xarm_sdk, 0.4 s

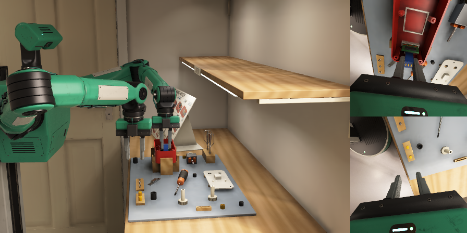R 468 -278 184, 0 1 -100, 100 -4 0, 36. L 563 29 127, 0 -14 -99, 100 9 -1, 19. Base. Camera 595 -1499 577, 0 98 -21, 100 -1 -1
right.set_servo_cartesian([467.8, -278.1, 184.3, 179.9, -0.4, 87.6])
right.set_gripper_position(277)
left.set_servo_cartesian([562.9, 29.0, 126.7, -179.3, 8.0, 95.4])
left.set_gripper_position(146)
base.move(0.0, 0.0, 0.0)

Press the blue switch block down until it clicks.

right.set_servo_cartesian([467.7, -277.9, 184.3, 179.8, -0.3, 87.6])
left.set_servo_cartesian([562.3, 29.3, 108.3, -179.3, 8.0, 95.4])
left.set_gripper_position(0)
